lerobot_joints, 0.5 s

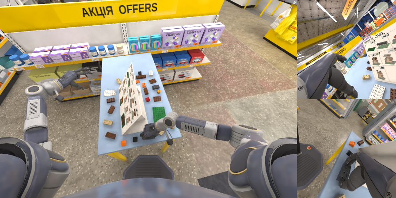R joints 48 44 -119 90 70 -43 -53, 297 -9 780, 0 -1 -100, -16 99 -1, 57, tips 15 11 125, 23 83 125, 6 83 125, -10 40 59, -21 40 53. L joints 68 47 -49 57 108 -63 -82, 590 407 1006, 53 -36 -77, -63 43 -64, 96, tips 15 12 123, 23 -106 124, 6 -106 125, -10 -40 71, -21 -39 62. Torso joints 664. Base. Head 0 56. Camera 104 1 1514, 56 0 -83, 0 -100 0
{"right_j1.pos": 47.8, "right_j2.pos": 44.1, "right_j3.pos": -119.0, "right_j4.pos": 90.0, "right_j5.pos": 70.2, "right_j6.pos": -43.0, "right_j7.pos": -52.5, "right_grip.pos": 60, "right_thumb_x.pos": 15.1, "right_thumb_y.pos": 10.7, "right_thumb_z.pos": 124.6, "right_index_x.pos": 23.1, "right_index_y.pos": 83.1, "right_index_z.pos": 125.5, "right_middle_x.pos": 5.7, "right_middle_y.pos": 82.9, "right_middle_z.pos": 125.4, "right_ring_x.pos": -9.7, "right_ring_y.pos": 39.9, "right_ring_z.pos": 58.8, "right_little_x.pos": -21.3, "right_little_y.pos": 39.8, "right_little_z.pos": 53.4, "left_j1.pos": 67.8, "left_j2.pos": 46.7, "left_j3.pos": -49.4, "left_j4.pos": 57.0, "left_j5.pos": 108.4, "left_j6.pos": -63.3, "left_j7.pos": -81.9, "left_grip.pos": 100, "left_thumb_x.pos": 15.1, "left_thumb_y.pos": 12.3, "left_thumb_z.pos": 123.0, "left_index_x.pos": 23.2, "left_index_y.pos": -105.6, "left_index_z.pos": 124.3, "left_middle_x.pos": 5.9, "left_middle_y.pos": -106.2, "left_middle_z.pos": 125.3, "left_ring_x.pos": -10.0, "left_ring_y.pos": -39.8, "left_ring_z.pos": 70.6, "left_little_x.pos": -21.5, "left_little_y.pos": -38.9, "left_little_z.pos": 62.2, "t1.pos": 664.5, "forward.pos": 0.0, "left.pos": 0.0, "turn_left.pos": 0.0, "pan.pos": 0.1, "tilt.pos": 56.0}

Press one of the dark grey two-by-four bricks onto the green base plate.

{"right_j1.pos": 52.4, "right_j2.pos": 45.7, "right_j3.pos": -116.4, "right_j4.pos": 97.2, "right_j5.pos": 62.4, "right_j6.pos": -45.4, "right_j7.pos": -36.8, "right_grip.pos": 44, "right_thumb_x.pos": 17.9, "right_thumb_y.pos": 48.2, "right_thumb_z.pos": 115.5, "right_index_x.pos": 21.6, "right_index_y.pos": 62.2, "right_index_z.pos": 122.5, "right_middle_x.pos": 5.4, "right_middle_y.pos": 63.2, "right_middle_z.pos": 120.4, "right_ring_x.pos": -9.7, "right_ring_y.pos": 41.0, "right_ring_z.pos": 56.7, "right_little_x.pos": -21.2, "right_little_y.pos": 40.6, "right_little_z.pos": 52.1, "left_j1.pos": 73.1, "left_j2.pos": 39.1, "left_j3.pos": -60.9, "left_j4.pos": 73.1, "left_j5.pos": 83.0, "left_j6.pos": -45.0, "left_j7.pos": -56.2, "left_grip.pos": 66, "left_thumb_x.pos": 15.3, "left_thumb_y.pos": -8.8, "left_thumb_z.pos": 124.4, "left_index_x.pos": 23.8, "left_index_y.pos": -82.0, "left_index_z.pos": 125.7, "left_middle_x.pos": 5.9, "left_middle_y.pos": -85.2, "left_middle_z.pos": 125.3, "left_ring_x.pos": -10.1, "left_ring_y.pos": -40.5, "left_ring_z.pos": 65.7, "left_little_x.pos": -21.5, "left_little_y.pos": -38.8, "left_little_z.pos": 59.8, "t1.pos": 664.4, "forward.pos": 0.0, "left.pos": 0.0, "turn_left.pos": 0.0, "pan.pos": 0.1, "tilt.pos": 55.9}
